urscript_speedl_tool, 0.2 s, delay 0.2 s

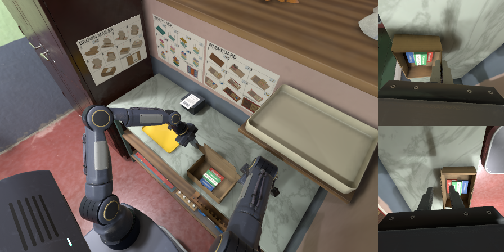R 241 825 354, 1 96 29, -69 22 -69, 34. L 42 907 560, 55 82 -16, 57 -22 79, 2. Base. Camera 1845, 0 80 60, 100 0 0

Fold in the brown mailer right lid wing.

speedl(in_tool([0.002, 0.003, 0.083, 0.00, 0.00, 0.00]), a=5) # right
rq_move(176) # right
speedl(in_tool([0.000, 0.000, 0.000, 0.00, 0.00, 0.00]), a=5) # left
rq_move(254) # left
set_base([0.000, 0.000, 0.00])
